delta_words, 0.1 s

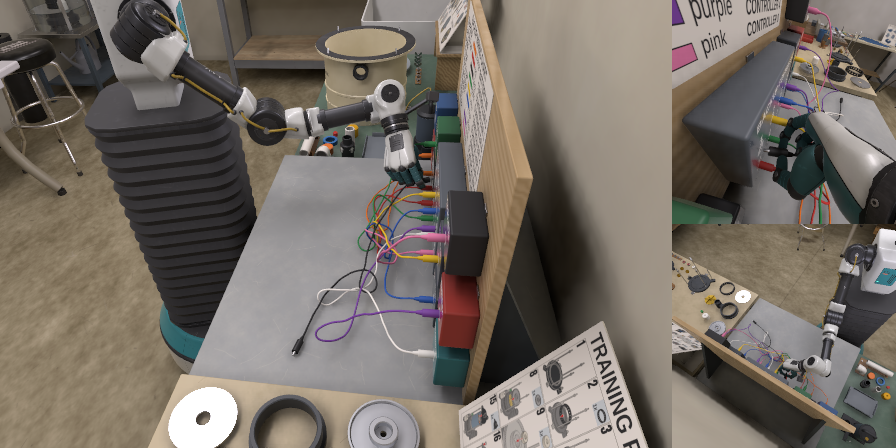R 169 662 924, 40 91 -10, -24 -1 -97, 2, tips 18 34 107, 24 56 110, 7 45 63, -10 44 56, -22 42 50. Base. Camera 1583, -3 64 77, 100 5 0

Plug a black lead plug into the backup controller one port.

R right 2 down 2 near 3 tipaway 0 close 2t502512494i497487492m500500500r500500500l500500499 B500500500
